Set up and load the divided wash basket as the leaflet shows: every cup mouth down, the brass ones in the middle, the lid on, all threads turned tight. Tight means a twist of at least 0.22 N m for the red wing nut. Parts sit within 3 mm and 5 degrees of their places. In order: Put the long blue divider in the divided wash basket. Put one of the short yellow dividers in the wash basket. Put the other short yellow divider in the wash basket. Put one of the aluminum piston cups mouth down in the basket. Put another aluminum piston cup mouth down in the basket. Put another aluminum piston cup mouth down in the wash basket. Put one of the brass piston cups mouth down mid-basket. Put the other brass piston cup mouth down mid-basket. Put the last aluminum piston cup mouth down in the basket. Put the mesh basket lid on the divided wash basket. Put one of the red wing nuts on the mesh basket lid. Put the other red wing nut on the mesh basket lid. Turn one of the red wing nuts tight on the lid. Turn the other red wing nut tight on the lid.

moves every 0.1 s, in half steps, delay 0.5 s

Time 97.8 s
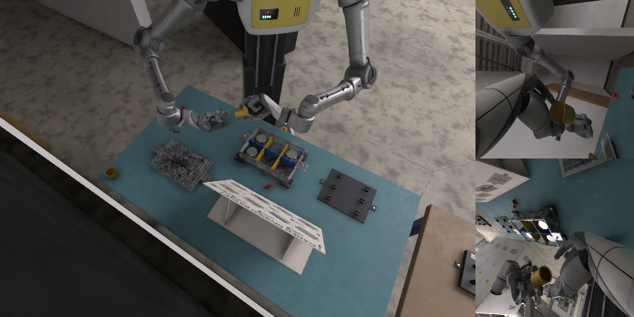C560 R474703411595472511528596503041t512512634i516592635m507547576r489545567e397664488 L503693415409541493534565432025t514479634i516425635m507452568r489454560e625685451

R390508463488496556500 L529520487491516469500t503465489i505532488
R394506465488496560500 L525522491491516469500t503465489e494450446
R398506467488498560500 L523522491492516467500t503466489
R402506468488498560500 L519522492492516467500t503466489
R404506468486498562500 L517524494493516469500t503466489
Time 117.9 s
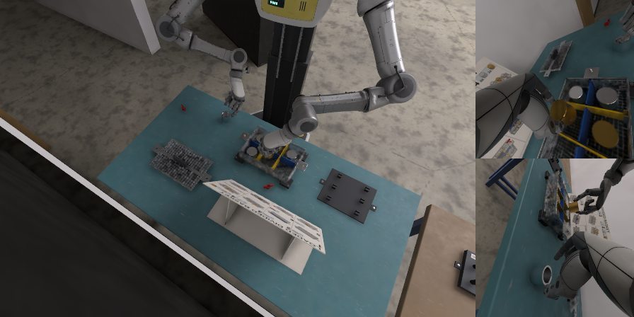C560 R482735451449583476542500409038t512513634i516588636m507547580r489543571e419667516 L526725383500600500598500521022t514477634i516426635m507452568r489453560e633666413

Rt500503500i500494500 L502516502
R500498502t500504500i500494500
R500498502t501504500i500499500
Rt501512498i502487497m500500499r500500499
Rt502525495i504474492m500500497r500500497 L500498502
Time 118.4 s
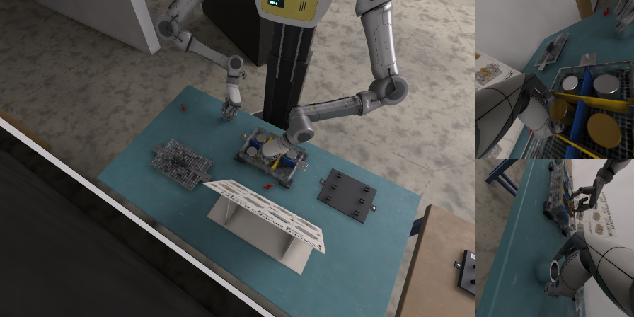C560 R478741449449583476542500409030t513517634i516580636m507547580r489543571e419666516 L525738382500600500598500521022t514477634i516426635m507452568r489453560e631671416

R502496500t503535490i505464486m500500496 L500500502t505474493i504524492
R502486502t503534490r500500497 L502500502500498500500t501491498i501509498
R500474502t503536489i501465486m500500497r500500497 L502498502500496500500t500501500i499500500
R500462496499504494500t504535490i495466486m500500497r500500497 L502498502500498500500i499500500
R499452486497508486500t505535489m500500497r500500497 L502496502500502500500i500499500
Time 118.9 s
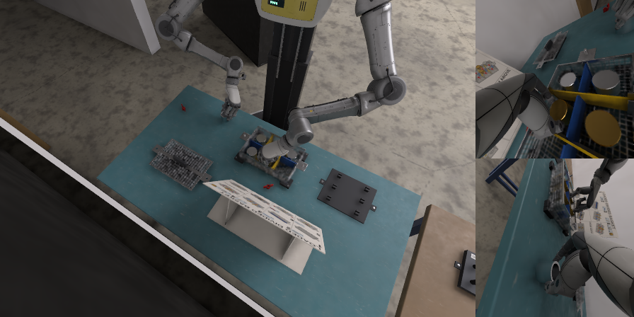C560 R478741449449583476542500409026t514520634i517576636m507547579r489543571e418666517 L525740382500600500598500521022t514477634i516426635m507452568r489453560e630671417

R487450473496514478500t505535489m500500497r500501497e478468500 Lt500501500
R474454461495518470500t506536489i506466487m500500497r500501497e472460505 L504494502500498500500t500503500i501498500
R458464462492520467500t505536489m500500497r500501497e468456521 L502478502500498500500t499506500i501494500m500501504r500502503
R449470471492520467500t505535489m500501497r500501498e469456533 L500458502500502500500t500503500i501496500m500501506r500502505
R446476480492522467500t505535489e474458541 L498440500502502500500t499503500i500495500m500501507r500503507
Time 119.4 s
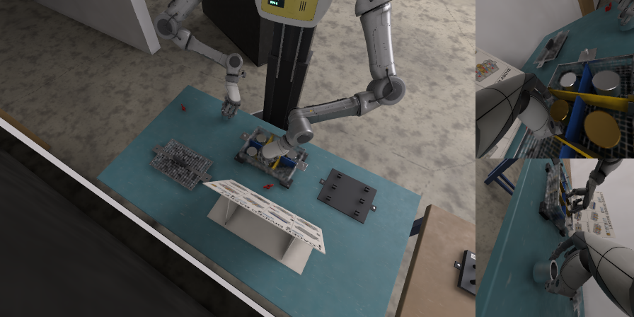C560 R478735448452585477540498409024t514521634i519575635m507547574r489543565e416663517 L525740382500600500598500522025t514479634i515424635m507452568r489453560e631672417

R448482485492522465500t505535489m500501498r500502499e481466544 L491436495506498501500t500504500i500494500m500500506r500501506
R452484487490520465500t505535489m500501499e485472544 L465442472520488502500t500503500m500500505r500501506
R452486487490520467500t505535489 L438450446536478502500m500500504
R452488487492522467500t505535489 L427460433547474503500
R454490487492522467500t505535489 L427468435549472505500r500500501
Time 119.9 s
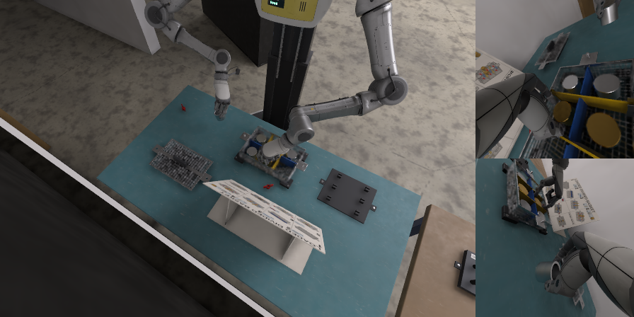C560 R469725439474594479521484404025t514521634i516575635m507547569r489545561e408652524 L526734382500600500598500522031t513483634i517418635m507453573r489455563e632668415

R459486488492520467500t505535489 L434470447549470505500
R463484490492520465500t505535489 L441472460547468505500
R466482485492522467500t505535489 L450474485547468505500
R476480480492522467500t505535489 L461476512549470505500
R496480480490522467500t505535489 L480482534549470505500
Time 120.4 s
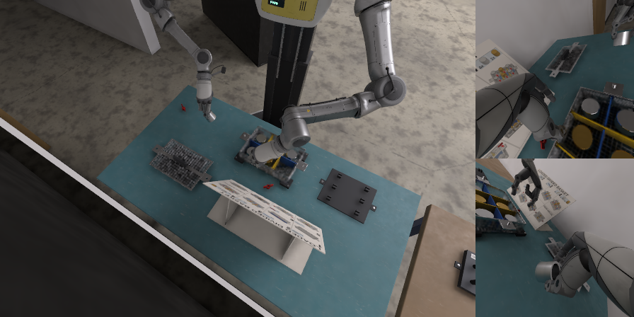C560 R457722435501597474494475403025t514521634i516575635m507548568r489547560e406646536 L512721371496596529593493537037t513486634i517413635m507453580r489456571e614660403

R516482480490522467500t505535489e519536510 L500488552549470503500
R535484484492520467500t505535489 L513492561547468503500
R545486489492520467500t505535489 L517494567549468505500
R550490495492522467500t505535489 L518496573551470507500
R554494496492522467500t505535489 L518498578551472505500
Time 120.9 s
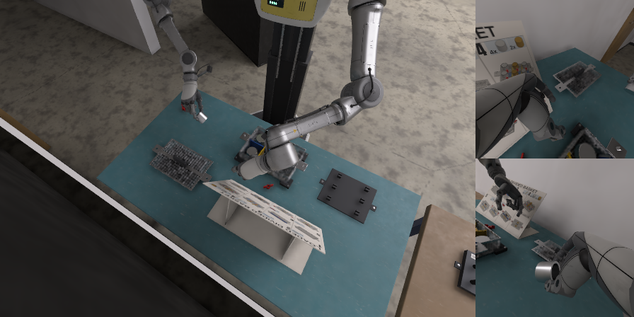C560 R449718430526590466467475409025t514521634i516575635m507548568r489547560e408649544 L496713368478572566580475554037t513486634i517413635m507453580r489456571e599659402

R560494494492522467500t505535489 L511502587549470505500
R566492493492520467500t505535489e557568506 L500506595549470505500
R564492493493518471500t505535489e557562502 L475516589547474505500e512548555
R558494494493516475500t505535489e554556500 L452524576541476506500
R544494495496512482500t505535489e544542499 L450518556525486503500
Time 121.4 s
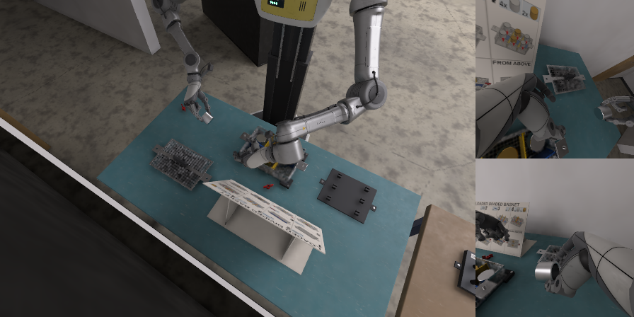C560 R459714426545576453442484420025t514521634i516575635m507548568r489547560e417663548 L498710387454536581564450558037t513486634i517413635m507453580r489456571e613671411

R528496497497508488500t504535489e530526499 L466504538508494501500
R516496500t504535489e516512498 L484498522
R506498501500500498500t504535489e504504498 L497498508500500500500
Rt504535489
Rt504535489
